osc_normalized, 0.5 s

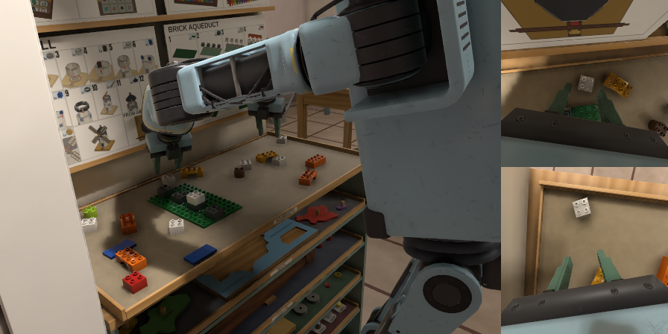R 523 -346 880, 8 -26 -96, -98 -19 -3, 47. L 645 17 876, 43 -25 -86, -51 -86 0, 47. Base. Camera -129 801 1305, 50 -78 -38, -85 -52 -5

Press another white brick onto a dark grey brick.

[0.042, -0.494, -0.024, -0.102, 0.022, 0.053, 0.15, 0.000, 0.000, 0.000, 0.000, 0.000, 0.000, 0.14, 0.000, 0.000, 0.000]
